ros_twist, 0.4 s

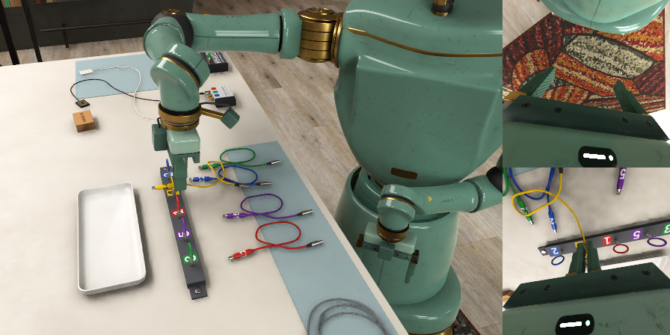R 565 -362 847, 5 -7 -100, 77 64 0, 6. L 285 5 493, 0 0 -100, 0 100 0, 110. Camera 1157 27 1379, -75 -32 -58, -39 92 0

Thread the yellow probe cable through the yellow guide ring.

right_twist: {linear: {x: 0.001, y: 0.000, z: -0.002}, angular: {x: -0.02, y: 0.00, z: 0.00}}
right_gripper: {position: 0.040}
left_twist: {linear: {x: 0.000, y: 0.000, z: 0.000}, angular: {x: 0.00, y: 0.00, z: 0.00}}
left_gripper: {position: 0.110}
